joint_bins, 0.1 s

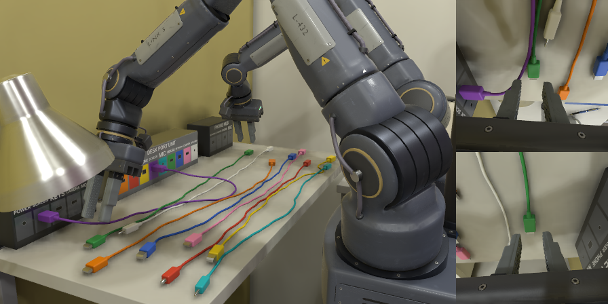R joints 5 38 -2 86 -51 60 109, 534 -375 55, 3 -42 -91, 100 5 0, 27. L joints -33 48 -42 91 -20 52 101, 518 271 55, 2 42 -91, -100 6 1, 27. Torso joints 536. Base. Camera -4 818 345, 43 -87 -25, -89 -45 0

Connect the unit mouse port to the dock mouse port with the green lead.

128 128 127 127 128 128 129 63 128 129 128 127 129 129 130 63 128 128 128 128
